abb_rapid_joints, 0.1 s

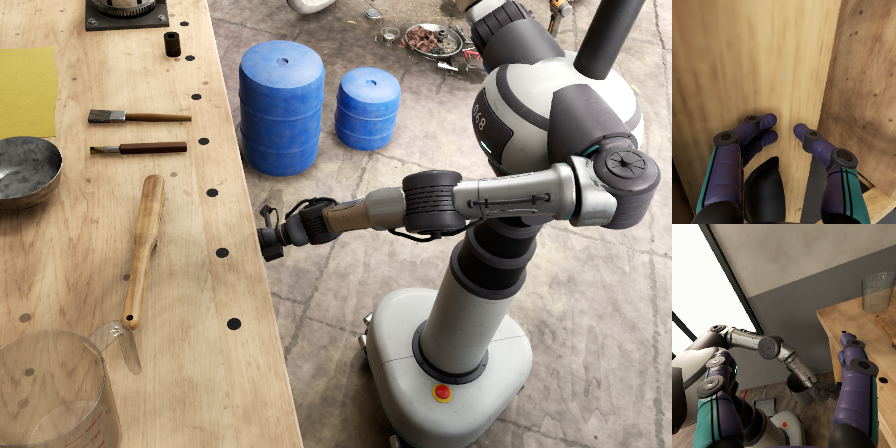R joints 143 49 37 75 25 -82 16, 350 -164 433, -5 99 -13, 97 2 -24, 83, tips 0 -50 96, 8 49 97, -8 49 97. L joints 78 -14 32 45 -157 -42 132, 519 -14 32, 91 -7 -41, -41 3 -91, 12, tips 0 13 96, 8 -11 96, -8 -9 96. Torso joints 233. Camera 567 632 861, -23 -62 -75, -97 24 9
T_ROB_R: MoveAbsJ [142.8,48.5,36.9,74.7,25.1,-82.3,16.1], vmax, fine, tool0;
T_ROB_R: g_MoveTo 83.2;
T_ROB_R: Set_thumb [0.0,-49.8,96.1];
T_ROB_R: Set_index [7.6,49.0,96.9];
T_ROB_R: Set_middle [-7.6,49.0,96.9];
T_ROB_L: MoveAbsJ [78.3,-14.3,32.0,44.9,-157.0,-41.9,131.6], vmax, fine, tool0;
T_ROB_L: g_MoveTo 12.3;
T_ROB_L: Set_thumb [0.0,13.3,95.7];
T_ROB_L: Set_index [7.6,-11.2,96.1];
T_ROB_L: Set_middle [-7.6,-9.4,95.7];
Set_torso [233.5];

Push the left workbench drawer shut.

T_ROB_R: MoveAbsJ [142.6,48.4,36.9,74.4,25.2,-82.5,16.1], vmax, fine, tool0;
T_ROB_L: MoveAbsJ [79.1,-13.8,32.1,46.3,-156.9,-42.4,131.8], vmax, fine, tool0;
T_ROB_L: g_MoveTo 29.9;
T_ROB_L: Set_thumb [0.0,13.4,95.8];
T_ROB_L: Set_index [7.6,-24.2,100.0];
T_ROB_L: Set_middle [-7.6,-31.4,99.7];
